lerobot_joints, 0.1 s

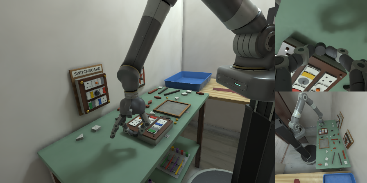R joints -15 45 -13 109 12 33 -12, 573 42 900, 0 0 -100, 99 -14 0, 21, tips 0 -25 175, 30 100 175, 0 19 177, -30 99 175. Torso joints 871. Base. Camera 532 602 1291, 2 -94 -33, -100 0 -8
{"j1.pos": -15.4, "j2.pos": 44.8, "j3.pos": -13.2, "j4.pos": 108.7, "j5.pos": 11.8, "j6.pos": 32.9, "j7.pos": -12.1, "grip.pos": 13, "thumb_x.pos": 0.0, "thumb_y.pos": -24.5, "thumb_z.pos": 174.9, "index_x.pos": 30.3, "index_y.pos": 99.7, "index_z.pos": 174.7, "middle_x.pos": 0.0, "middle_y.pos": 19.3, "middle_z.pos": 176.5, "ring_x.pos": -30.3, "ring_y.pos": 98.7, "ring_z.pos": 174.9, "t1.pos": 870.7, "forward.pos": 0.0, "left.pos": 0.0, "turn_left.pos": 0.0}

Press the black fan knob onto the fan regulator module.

{"j1.pos": -12.6, "j2.pos": 39.8, "j3.pos": -14.0, "j4.pos": 113.0, "j5.pos": 9.3, "j6.pos": 33.9, "j7.pos": -15.9, "grip.pos": 4, "thumb_x.pos": 0.0, "thumb_y.pos": -14.3, "thumb_z.pos": 172.2, "index_x.pos": 30.3, "index_y.pos": 99.0, "index_z.pos": 175.1, "middle_x.pos": 0.0, "middle_y.pos": 4.9, "middle_z.pos": 171.3, "ring_x.pos": -30.3, "ring_y.pos": 95.9, "ring_z.pos": 175.6, "t1.pos": 870.6, "forward.pos": -0.1, "left.pos": 0.0, "turn_left.pos": 0.0}
